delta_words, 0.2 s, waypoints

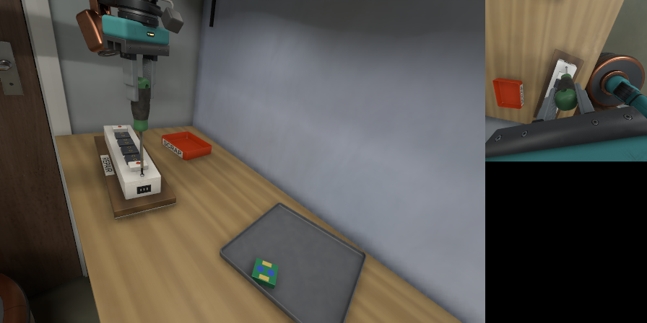R -184 116 447, 0 100 0, -34 0 -94, 33. Camera 389, 9 45 89, 98 -19 0

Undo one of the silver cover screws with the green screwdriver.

R right 1 up 1 cw 36 close 9
